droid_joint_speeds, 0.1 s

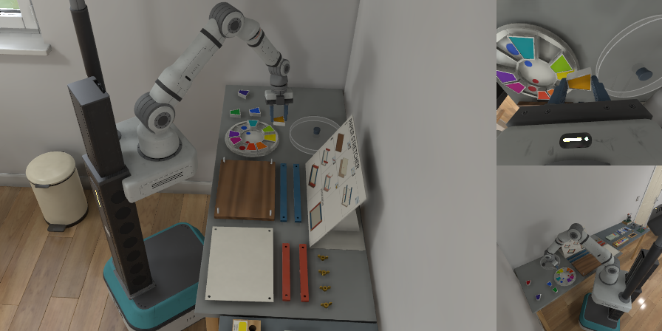R joints -2 45 99 -18 45 134, 591 -28 89, -11 -23 -97, 89 -46 1, 46. Torso joints 556. Base. Camera -451 -1340 1414, 41 60 -69, 83 -55 1

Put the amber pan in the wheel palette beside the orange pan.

[0.23, -0.10, 0.48, 0.19, -0.21, 1.15, 0.66, 0.000, 0.000, 0.000, 0.00]
